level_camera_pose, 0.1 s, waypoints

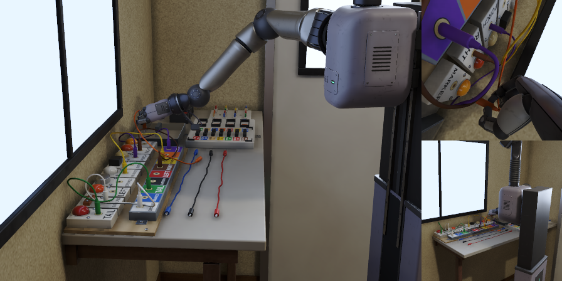R -212 452 1748, -62 48 62, -72 -4 -69, 2, tips 14 28 90, 15 47 92, 5 38 53, -8 36 47. Base. Camera 543, 0 28 96, 100 0 0
R447613687438548562428496431002t500500500i500500500m500500500r500500500 B500500500

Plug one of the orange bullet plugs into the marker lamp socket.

R447619687438548562428496431001t501506498i501494497 B500501500
